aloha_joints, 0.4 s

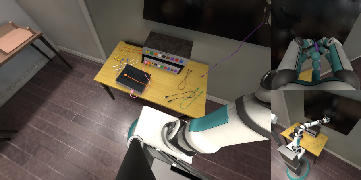R joints 13 8 95 50 -13 92, 767 -211 1457, 92 -39 -7, -30 -56 -78, 23, tips 0 -22 147, 21 -7 147, 10 11 147, 12 -17 93, -7 -3 142. Torso joints 714. Base. Camera -1 209 1637, 39 16 -91, 37 -93 0
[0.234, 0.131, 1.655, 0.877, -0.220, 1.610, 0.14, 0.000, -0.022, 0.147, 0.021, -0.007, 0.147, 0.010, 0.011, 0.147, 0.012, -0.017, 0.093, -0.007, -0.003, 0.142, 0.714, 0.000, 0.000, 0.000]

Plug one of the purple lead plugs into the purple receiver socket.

[0.265, 0.186, 1.641, 0.790, -0.214, 1.686, 0.05, 0.000, -0.023, 0.147, 0.021, -0.007, 0.147, -0.002, -0.001, 0.137, 0.012, -0.017, 0.094, 0.005, 0.006, 0.132, 0.714, 0.000, 0.000, 0.000]
